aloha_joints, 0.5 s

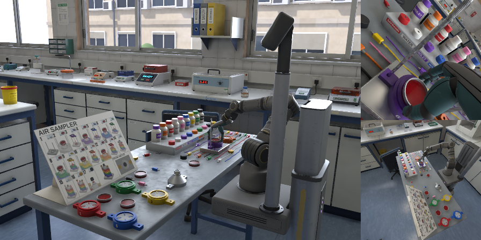R joints -61 -48 -95 107 -33 41 -28, 381 -297 66, 0 1 -100, 100 -1 0, 58, tips 13 9 104, 18 82 107, 3 78 105. Torso joints 438. Base. Camera -358 1344 606, 49 -84 -24, -86 -51 1
[-1.064, -0.837, -1.651, 1.874, -0.568, 0.716, -0.480, 0.72, 0.013, 0.009, 0.104, 0.018, 0.082, 0.107, 0.003, 0.078, 0.105, 0.438, 0.000, 0.000, 0.000]

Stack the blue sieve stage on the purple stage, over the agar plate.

[-1.026, -0.781, -1.526, 1.769, -0.494, 0.874, -0.475, 1.00, 0.012, -0.011, 0.103, 0.018, 0.089, 0.104, 0.003, 0.090, 0.105, 0.438, 0.000, 0.000, 0.000]
